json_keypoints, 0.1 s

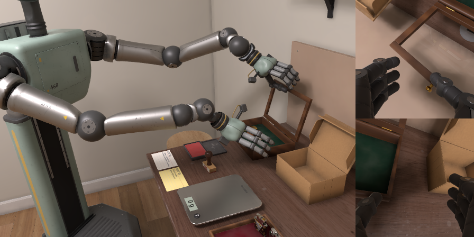R 804 171 79, 67 35 -65, 70 -60 40, 105, tips 0 -62 144, 23 60 147, 0 60 147, -23 60 147. L 855 394 228, 79 4 -61, -53 54 -65, 47, tips 0 33 145, 23 -31 146, 0 -31 146, -23 -31 146. Camera 1048 -742 640, -47 78 -42, 87 48 -9
{"right": {"points": [723.0, 128.8, 157.2, 760.4, 208.2, 54.3, 847.1, 133.8, 103.8], "thumb": [0.0, -61.8, 144.5], "index": [23.0, 60.5, 146.8], "middle": [0.0, 60.5, 146.8], "ring": [-23.0, 60.5, 146.8]}, "left": {"points": [760.6, 388.9, 301.5, 837.5, 412.1, 206.2, 873.4, 375.7, 250.0], "thumb": [0.0, 33.5, 145.0], "index": [23.0, -31.4, 146.2], "middle": [0.0, -31.4, 146.2], "ring": [-23.0, -31.5, 146.2]}}

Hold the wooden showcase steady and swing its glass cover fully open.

{"right": {"points": [722.0, 130.0, 153.6, 759.9, 208.6, 49.6, 847.4, 132.7, 101.6], "thumb": [0.0, -63.9, 145.2], "index": [23.0, 61.0, 146.5], "middle": [0.0, 61.0, 146.5], "ring": [-23.0, 61.0, 146.5]}, "left": {"points": [757.2, 384.9, 302.9, 835.3, 406.7, 209.0, 868.7, 372.9, 249.8], "thumb": [0.0, 29.5, 145.0], "index": [23.0, -28.4, 146.2], "middle": [0.0, -28.4, 146.2], "ring": [-23.0, -28.4, 146.2]}}
